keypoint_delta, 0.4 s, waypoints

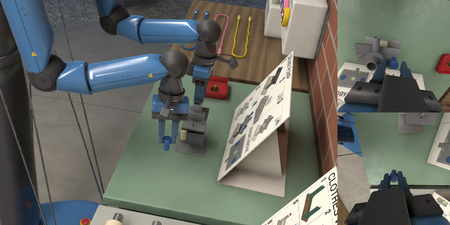R 54 745 1048, 0 100 0, 100 0 2, 24. L 157 746 1278, 0 100 0, 24 0 97, 40. Base. Camera 1717, 4 53 84, 100 -8 0

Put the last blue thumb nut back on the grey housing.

R502498506524500499476500501 L500470505500500500500500500 B500501500
